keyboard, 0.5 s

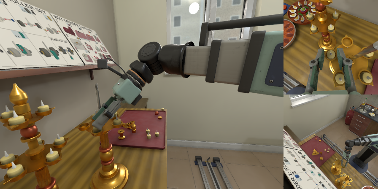R -125 148 322, -70 67 -25, -34 0 94, 31. Camera 403, -1 25 97, 100 6 0

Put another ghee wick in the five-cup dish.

> d47 r21 w51 i2 q7 l5 z3
